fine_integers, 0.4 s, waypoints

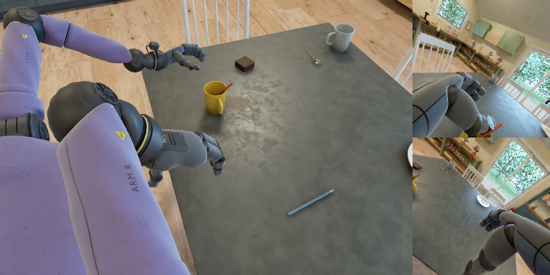R 413 19 1132, 0 0 -100, 100 0 0, 83, tips 17 -11 104, 26 92 107, 7 92 107. L 579 540 952, 79 -54 -30, -56 -83 1, 44, tips 17 -11 106, 26 -70 107, 7 -70 107. Camera 377 -243 1526, 17 62 -76, 95 -30 -2
41329,1866,113176,-22210,-22210,44,8260,1666,-1083,10422,2632,9175,10657,718,9175,10657,57859,53969,95183,21800,-6619,15932,4389,1676,-1062,10554,2632,-7011,10664,718,-7011,10664

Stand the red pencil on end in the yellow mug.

done
